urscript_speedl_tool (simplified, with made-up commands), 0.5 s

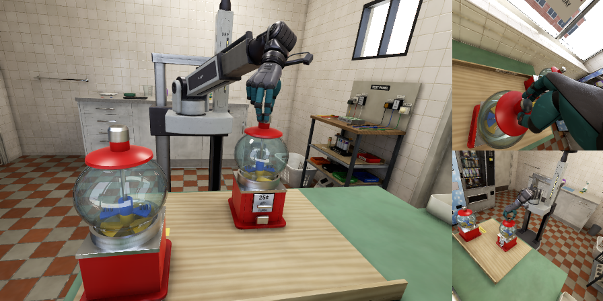R 111 91 581, 0 100 1, -45 1 -89, 30, tips 15 26 122, 24 70 123, 6 71 123, -8 29 65, -17 31 57. Base. Camera 401, 2 32 95, 100 -6 0

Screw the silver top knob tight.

speedl(in_tool([-0.001, 0.000, -0.001, 0.01, 0.01, -0.75]), a=5)
rq_move(156)
set_thumb([0.002, -0.003, 0.000])
set_index([-0.003, 0.001, 0.000])
set_middle([0.000, 0.004, 0.000])
set_ring([-0.002, 0.001, 0.013])
set_little([-0.001, 0.000, 0.021])
set_base([0.000, 0.000, 0.000])
